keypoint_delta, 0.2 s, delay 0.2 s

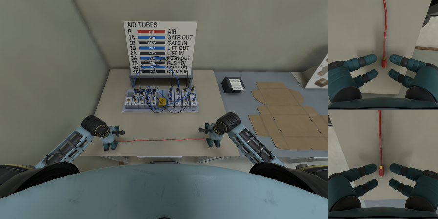R 264 645 182, 0 100 1, 3 -1 100, 21, tips 19 -18 109, 19 19 109, -19 19 109, -19 -18 109. L -284 643 166, 0 100 0, 6 0 -100, 21, tips 19 19 109, 19 -19 109, -19 -19 109, -19 19 109. Base. Head 0 60. Camera 682, 0 87 50, 100 0 0

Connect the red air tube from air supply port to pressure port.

R492531496508500508508500492t500504498i500494497m500494497r500505497 L504533497490500508491500493t500497500i500505499m500505499r500496499 E499500
